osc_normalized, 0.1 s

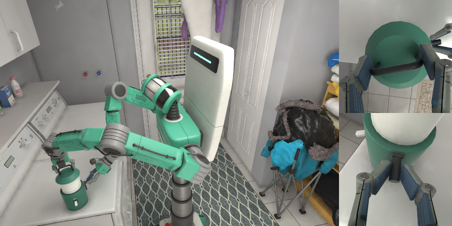R 534 -16 121, 77 17 -62, 21 -98 0, 15. L 623 -2 250, 8 -33 -94, -98 -21 0, 65. Base. Camera 288 936 998, -21 -85 -48, -97 25 -4

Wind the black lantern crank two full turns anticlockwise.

[0.000, 0.000, 0.000, 0.000, 0.000, 0.000, 0.78, 0.002, 0.003, -0.019, 0.000, 0.000, 0.000, 0.04, 0.000, 0.000, 0.000]
